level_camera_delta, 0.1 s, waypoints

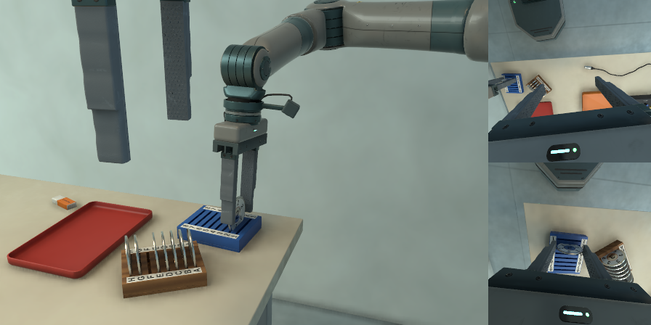R -14 372 777, -6 99 -11, -41 -13 -90, 67. L -87 114 424, 0 100 0, -25 0 -97, 128. Camera 426, 0 34 94, 100 0 0

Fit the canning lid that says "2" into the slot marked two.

R500505500500500501497 L500500500500500500500
